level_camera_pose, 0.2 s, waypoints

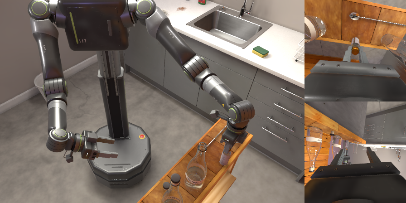R -152 825 568, 87 46 16, -28 20 94, 70. L 303 831 574, 0 100 -1, 63 1 77, 22. Camera 937, 0 71 71, 100 0 0
R462706392587546516472520594070 L576708393500600499563501577022

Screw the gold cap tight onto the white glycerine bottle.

L576708394500600499569501573046
